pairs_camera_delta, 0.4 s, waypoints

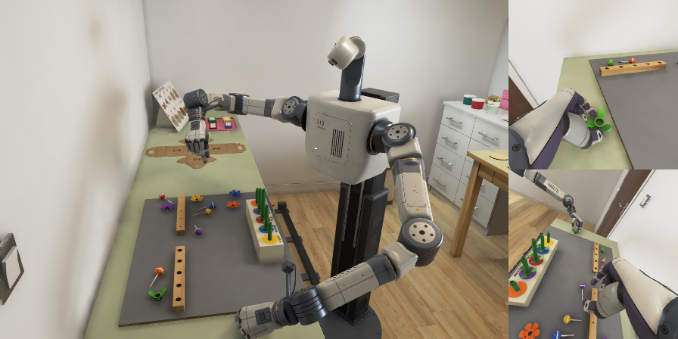R -180 -46 1396, 19 90 38, -10 41 -91, 17, tips 15 24 125, 15 70 125, 6 43 74, -10 40 66, -21 39 60. L -16 408 1018, -20 51 84, 96 -6 26, 15, tips 15 -26 124, 15 -68 125, 6 -44 74, -10 -40 66, -21 -39 59. Base. Camera 806, 1 -91 -41

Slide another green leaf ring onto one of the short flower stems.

R: position x=+0 y=+0 z=+0 grip=+1 thumb thumb_x=+0 thumb_y=+0 thumb_z=+0 index index_x=+0 index_y=+0 index_z=+0 middle middle_x=+0 middle_y=+0 middle_z=+0 ring ring_x=+0 ring_y=+0 ring_z=+0 little little_x=+0 little_y=+0 little_z=-1 | L: position x=+0 y=+2 z=+1 rotation rx=-0.1 ry=+0.0 rz=+0.0 grip=-9 thumb thumb_x=+0 thumb_y=-6 thumb_z=+0 index index_x=+1 index_y=+8 index_z=+0 middle middle_x=+0 middle_y=+0 middle_z=+0 ring ring_x=+0 ring_y=+0 ring_z=+0 little little_x=+0 little_y=+0 little_z=+0
